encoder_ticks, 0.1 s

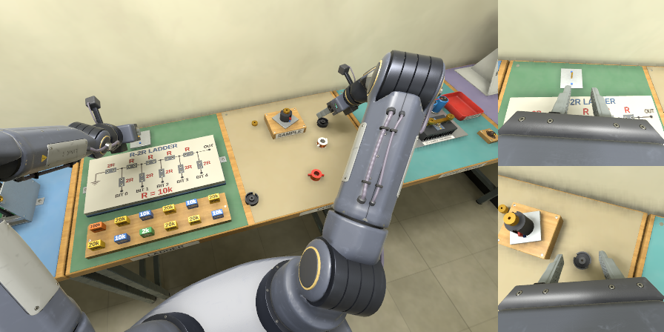R joints 28 43 -23 68 41 47 94, 565 -537 70, 50 16 -85, 29 -96 -1, 64. L joints -15 40 -13 97 144 0 26, 645 129 130, 69 -20 -69, -21 -98 8, 36. Torso joints 540. Camera 41 -28 692, 53 -20 -82, -36 -93 0
2369,2540,1782,2827,2512,2587,3118,64,1882,2506,1902,3151,3688,2046,2341,36,540

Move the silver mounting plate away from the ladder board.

2368,2550,1779,2814,2510,2587,3126,64,1838,2584,1863,3041,3619,1945,2519,36,540
